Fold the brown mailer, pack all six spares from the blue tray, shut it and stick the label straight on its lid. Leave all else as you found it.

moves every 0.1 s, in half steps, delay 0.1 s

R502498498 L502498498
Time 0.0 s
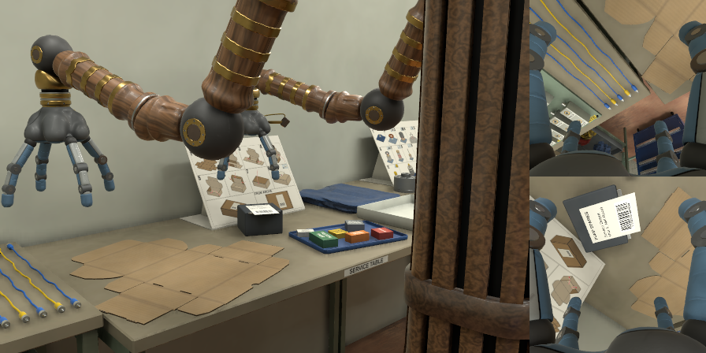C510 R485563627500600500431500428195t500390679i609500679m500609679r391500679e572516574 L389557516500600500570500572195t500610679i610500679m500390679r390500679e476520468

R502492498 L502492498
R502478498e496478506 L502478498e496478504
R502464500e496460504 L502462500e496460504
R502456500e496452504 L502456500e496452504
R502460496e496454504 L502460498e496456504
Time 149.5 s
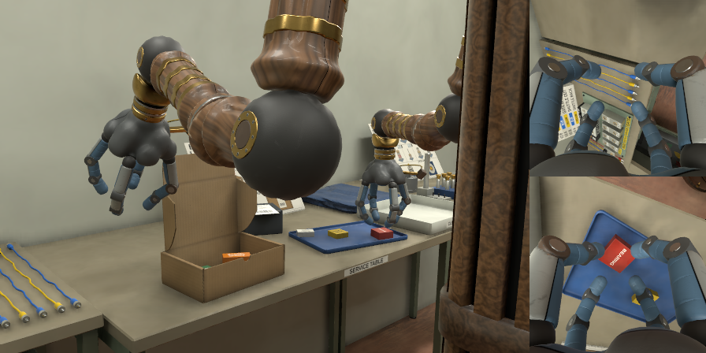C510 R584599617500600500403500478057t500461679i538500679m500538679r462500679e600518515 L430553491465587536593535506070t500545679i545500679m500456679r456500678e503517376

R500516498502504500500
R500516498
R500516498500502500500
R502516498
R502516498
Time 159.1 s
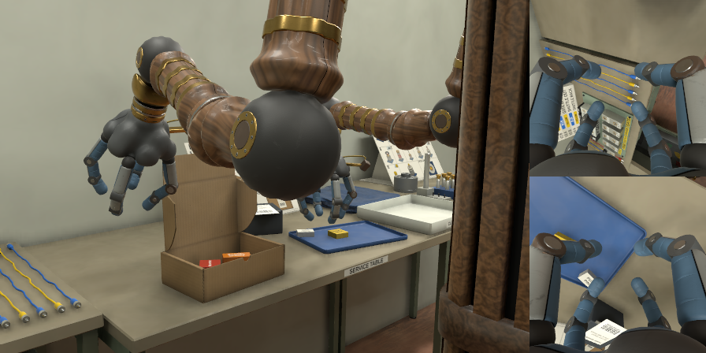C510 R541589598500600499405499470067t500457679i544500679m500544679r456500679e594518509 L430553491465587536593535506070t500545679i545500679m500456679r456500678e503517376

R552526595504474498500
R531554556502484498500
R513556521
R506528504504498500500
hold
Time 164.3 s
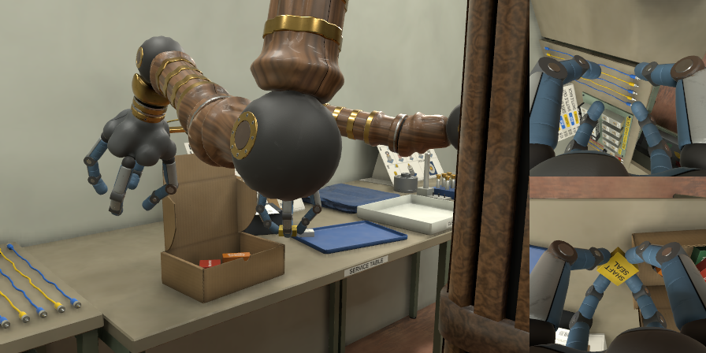C510 R509586547501600501400501507037t500472677i528500678m500529678r471500678e598521492 L430553490465587536593535506070t500545679i545500679m500456679r456500678e503517376

R411500414498492502500
R409498422498494502500
R409500446498496502500
R411502473
R411504489500498502500
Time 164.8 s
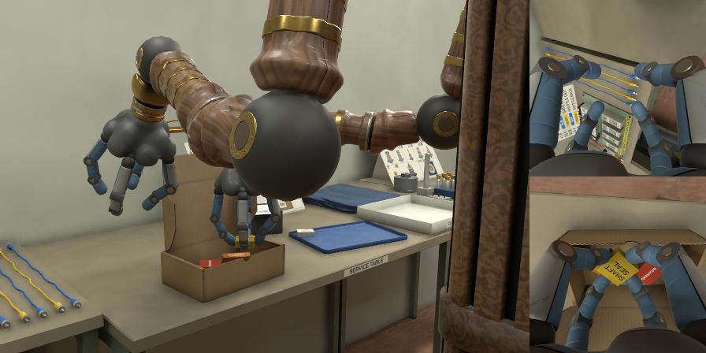C510 R484587529501600501400501502037t500472677i528500678m500529678r471500678e585519497 L430553490465587536593535506070t500545679i545500679m500456679r456500678e503517376

R414508495
R438528498
R466546502
R488546503
R500532504
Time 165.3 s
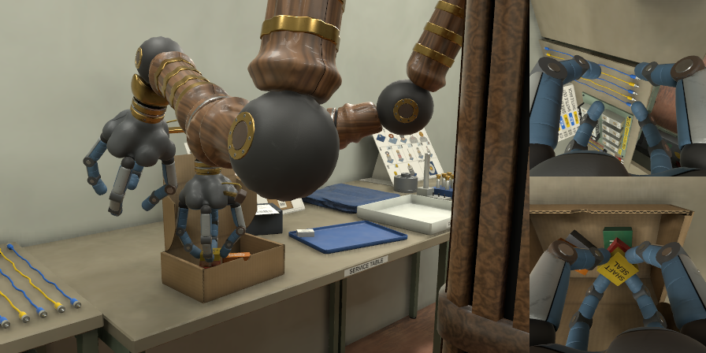C510 R466595528501600501400501502037t500472677i528500678m500529678r471500678e567512504 L430553491465587536593535506070t500545679i545500679m500456679r456500678e503517376

R504516502
R506508500
hold
hold
Rt500511495i482500492m500483492r518500492
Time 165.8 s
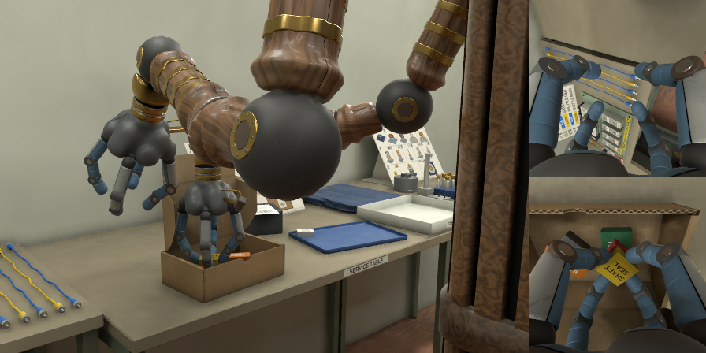C510 R466597528500600501400500502037t500472677i528500678m500529677r471500678e566512504 L430553490465587536593535506070t500545679i545500679m500456679r456500678e503517376

Rt500501500i499500500m500499500r501500500
Rt500499500i501500500m500501500r499500500
Rt500499500i501500500m500501500r499500500
Rt500498499i501500499m500501499r499500499
Rt500498499i502500499m500502499r498500499
Rt500490500i510500500m500509500r491500500
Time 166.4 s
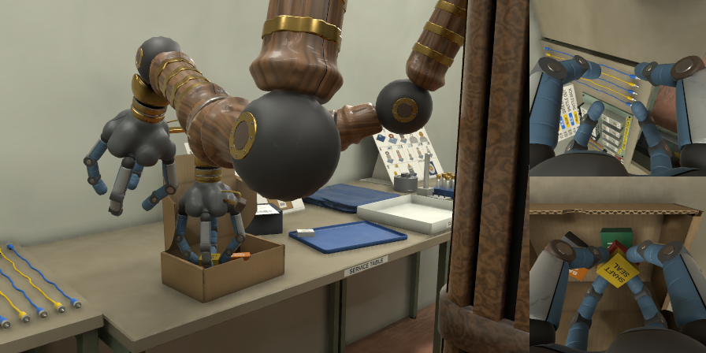C510 R466598528500600501400500502042t500470678i530500678m500531678r469500678e567512504 L430553491465587536593535506070t500545679i545500679m500456679r456500678e503517376

Rt500489501i513500501m500512501r488500501
Rt500492501m500508501r492500501
Ri504500501
hold
hold
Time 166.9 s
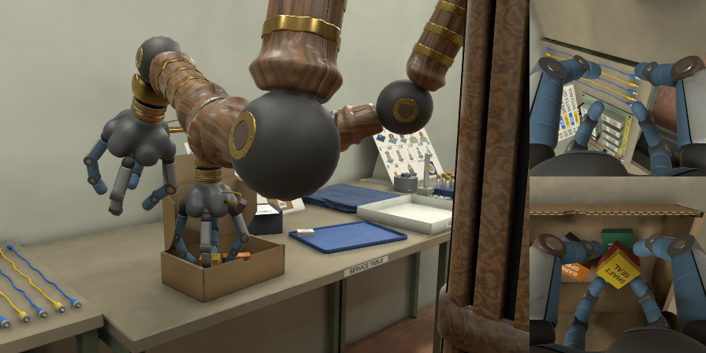C510 R466598528500600501400500502064t500459678i543500679m500542678r459500678e567512504 L430553490465587536593535506070t500545679i545500679m500456679r456500678e503517376

R508478500
R520440499
R554432499
R596458500
R622484511
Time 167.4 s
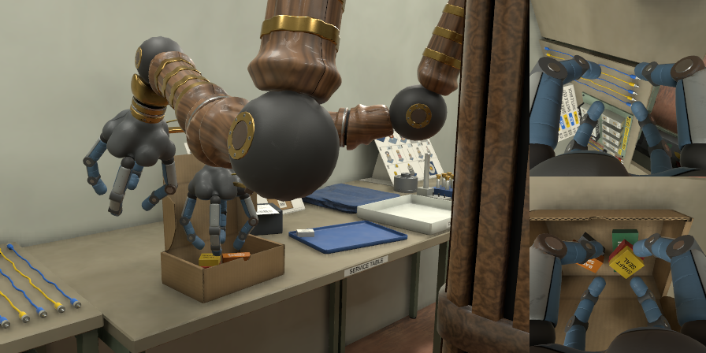C510 R474588528499600501400499501064t500459678i542500679m500542678r459500678e573515502 L430553491465587536593535506070t500545679i545500679m500456679r456500678e503517376

R624496532498502498500
R615500555498506498500
R602500576500508498500
R595500588500508498500
R595500590500508498500
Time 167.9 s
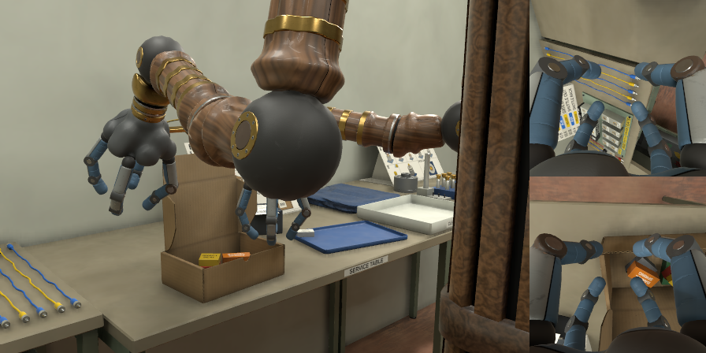C510 R504586541499600500400499506064t500459678i542500679m500542678r459500678e596521493 L430553490465587536593535506070t500545679i545500679m500456679r456500678e503517377

R588502596500502498500
R572502605502492498500
R555502614502484498500
R541502621502476498500
R533502624502472498500
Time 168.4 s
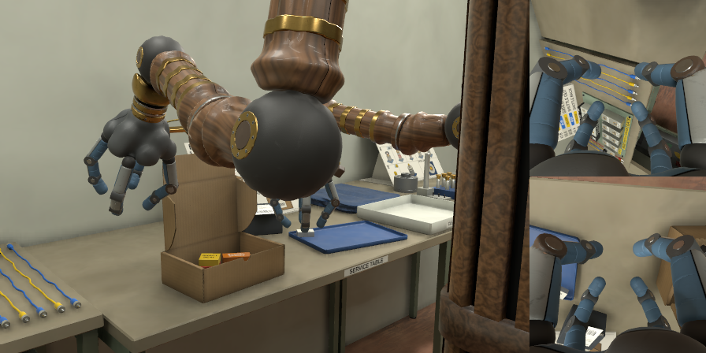C510 R523587570499600500400499499064t500459678i542500679m500542678r459500678e599521495 L430553490465587536593535506070t500545679i545500679m500456679r456500678e503517376

R530502626502472498500
R531502624502472498500
R533500622502470500500
R523508614502474500500
R510524601502480500500
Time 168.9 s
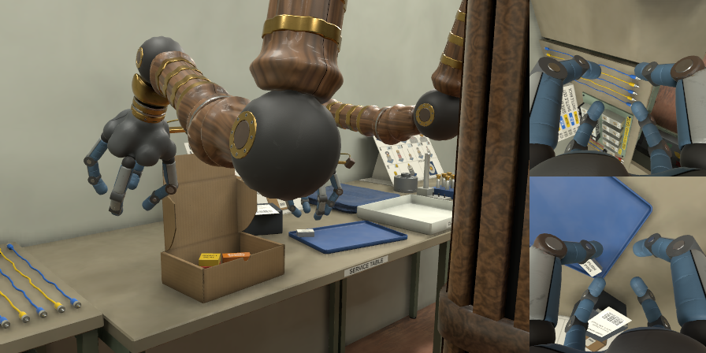C510 R531588604500600500404500472064t500459678i542500679m500542678r459500678e589516515 L430553491465587536593535506070t500545679i545500679m500456679r456500678e503517376

R493540578502486500500
R477554555
R474546530
R485520509
hold
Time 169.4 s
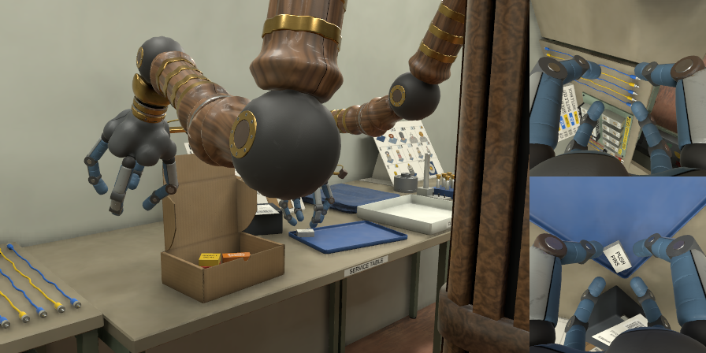C510 R528600621501600499407500464064t500459678i542500679m500542678r459500678e580507533 L430553491465587536593535506070t500545679i545500679m500456679r456500678e503517376

hold
hold
hold
R500500500
R498500502
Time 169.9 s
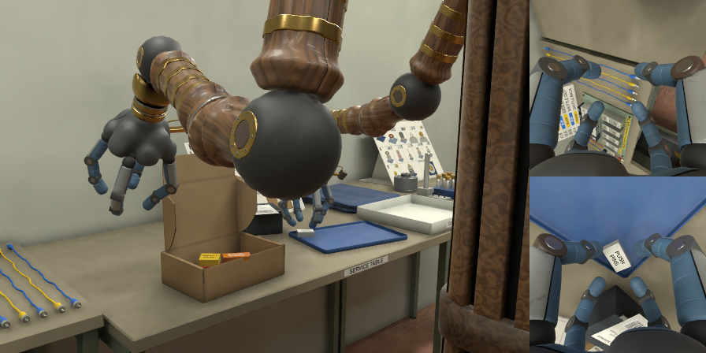C510 R528600621500600500407500464064t500459678i542500679m500542678r459500678e580507533 L430553491465587536593535506070t500545679i545500679m500456679r456500678e503517376

hold
hold
R502500498
hold
Rt500497501i493500501m500503501r506500501
